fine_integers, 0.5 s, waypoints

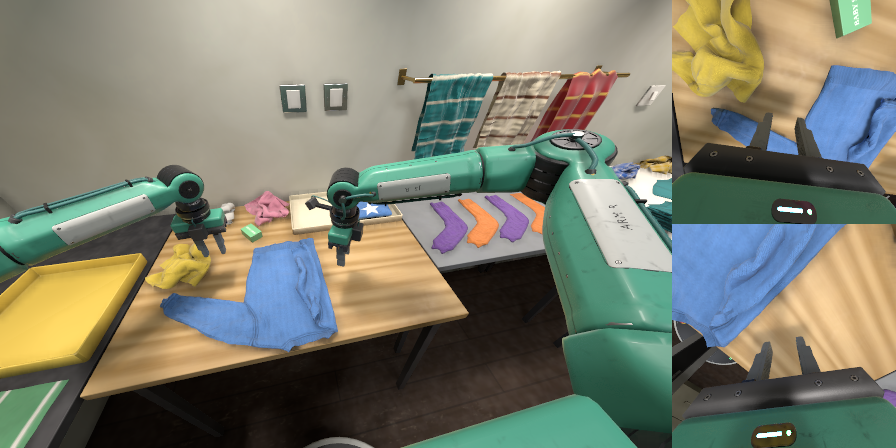R 549 -125 892, 0 -1 -100, 87 -50 0, 36. L 643 223 892, 0 -1 -100, 6 -100 1, 34. Base. Head -12 38. Camera 140 -18 1340, 76 -16 -62, -21 -98 0
54919,-12549,89155,27129,15753,-66,3568,64274,22336,89228,31292,974,67,3383,0,0,0,-2076,6700

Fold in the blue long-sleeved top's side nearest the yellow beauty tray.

48628,5624,86034,30539,7212,-16,3568,68513,16317,86067,31353,984,181,3383,0,4,3,-2076,6700
